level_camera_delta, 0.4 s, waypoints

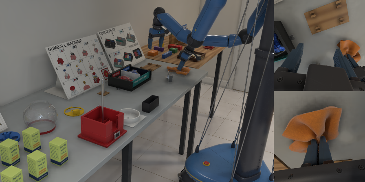R 322 695 2067, -31 94 15, -42 0 -91, 7. L 142 543 2051, -5 99 13, 86 -2 51, 74. Base. Camera 1508, 1 39 92, 100 -4 0

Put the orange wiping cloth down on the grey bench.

R501502500500499500533 L500500500500500500500 B500500500
